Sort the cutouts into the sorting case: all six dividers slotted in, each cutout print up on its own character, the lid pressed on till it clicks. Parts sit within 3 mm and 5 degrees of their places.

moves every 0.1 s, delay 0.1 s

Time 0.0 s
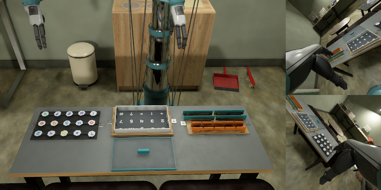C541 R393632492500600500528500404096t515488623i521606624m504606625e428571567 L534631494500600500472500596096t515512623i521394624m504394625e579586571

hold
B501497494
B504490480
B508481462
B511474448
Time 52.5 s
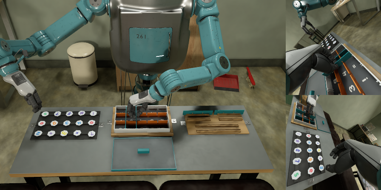C541 R398661419500600500573500432032t515523625i524570625m507570625e388641497 L494685433490599500599510503000t516457623i521445624m505444626e577652475

hold
hold
L501504499500500502500
L502508499501501504500
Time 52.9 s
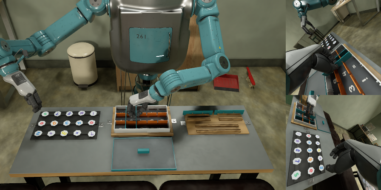C541 R398661419500600500573500432032t515523625i524570625m507570625e388641497 L494685433490599501599510503000t516457623i521445624m505444626e577652475

L502512499
L501513499
L500510500
hold
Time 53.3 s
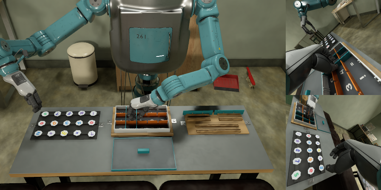C541 R398661419500600500573500432032t515523625i524570625m507570625e388641497 L494690433486599502599514503000t516457623i521445624m505444626e577654476

hold
Lt497508501i500496500m500495500
Lt498507500i499496500
Lt499507500i499496500
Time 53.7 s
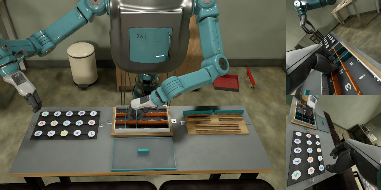C541 R398661420500600500573500432032t515523625i524570625m507570625e388641497 L494690433486599502599514503001t515459623i521443624m505443626e577654477

Lt499509501i499496500m500497500
Lt499505501i500496500
Li501498500
Lt499500500m500501500
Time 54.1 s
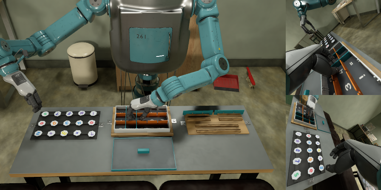C541 R398661419500600500573500432032t515523625i524570625m507570625e388641497 L494690433486599502599514503014t513467624i520438624m505439626e577654477

hold
Lt500499500
Lm500502501
Lm500503501
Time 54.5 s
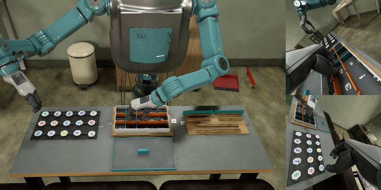C541 R398661419500600500573500432032t515523625i524570625m507570625e388641497 L494690433486599502599514503013t513467624i521438624m505440626e577654477

hold
Lm500503500
L500496500m501501499
L500488500m501498499
